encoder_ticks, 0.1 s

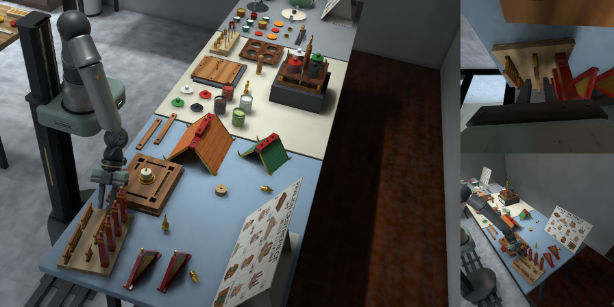R joints 57 34 16 118 -99 29 -54, 386 -441 953, 10 -60 -79, 99 16 0, 24. Torso joints 577. Base. Camera 990 -1351 2149, -17 73 -66, 95 31 10
2691,2433,2227,3392,921,2381,1435,24,577,0,0,2048

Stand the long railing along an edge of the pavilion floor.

2688,2453,2223,3392,884,2385,1473,24,577,0,0,2048
